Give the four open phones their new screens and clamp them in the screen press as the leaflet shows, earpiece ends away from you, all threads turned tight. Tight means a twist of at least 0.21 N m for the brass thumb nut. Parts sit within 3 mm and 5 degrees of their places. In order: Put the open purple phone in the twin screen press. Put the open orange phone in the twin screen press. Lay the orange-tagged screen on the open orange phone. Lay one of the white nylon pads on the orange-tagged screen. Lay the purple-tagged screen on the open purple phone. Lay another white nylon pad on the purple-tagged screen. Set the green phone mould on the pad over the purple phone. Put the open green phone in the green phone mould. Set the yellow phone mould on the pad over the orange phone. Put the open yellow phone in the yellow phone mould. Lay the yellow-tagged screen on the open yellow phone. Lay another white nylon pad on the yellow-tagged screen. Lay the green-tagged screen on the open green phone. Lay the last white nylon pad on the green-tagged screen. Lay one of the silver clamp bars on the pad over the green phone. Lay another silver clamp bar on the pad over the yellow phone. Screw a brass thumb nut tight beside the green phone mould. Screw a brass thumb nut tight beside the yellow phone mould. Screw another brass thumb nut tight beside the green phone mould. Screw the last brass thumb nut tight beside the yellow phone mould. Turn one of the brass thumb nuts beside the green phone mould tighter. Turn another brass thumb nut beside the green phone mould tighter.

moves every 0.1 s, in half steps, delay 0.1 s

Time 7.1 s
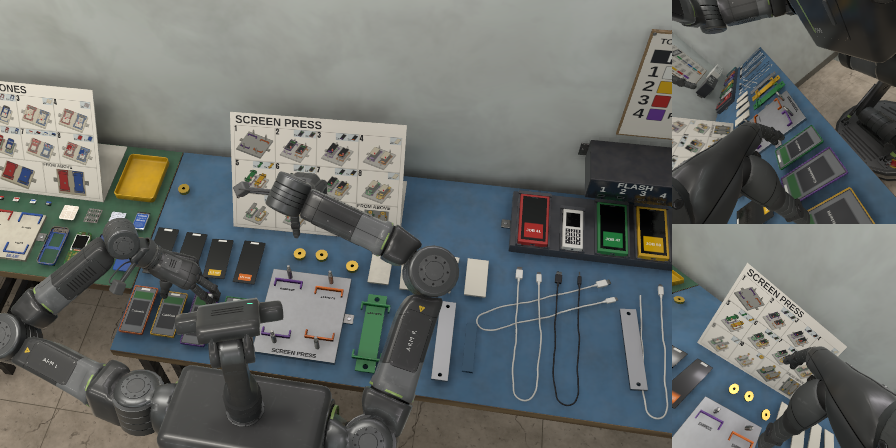C555 R460846502500600500518500598096t515488623i523606624m506606625r490540566l479539560e525822446 L394883471503600499402503518096t515512623i523394624m506394625r490460567l479461560e312858434

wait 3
R503498497
R504502495499502504500
R507506492495504509500e510498495
R510512487491508516500e523498488
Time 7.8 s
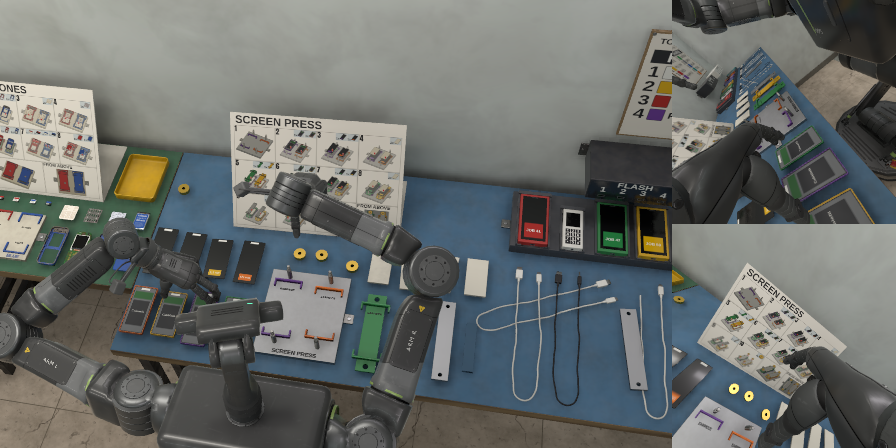C555 R460846502500600500518500598096t515488623i523606624m506606625r490540566l479539560e525822446 L394883471503600499402503518096t515512623i523394624m506394625r490460567l479461560e312858434

R514516483489512522500e530498484
R515522478485518529500e534502483
R517524472481522534500e543500476
R519526466475526540500e549498469
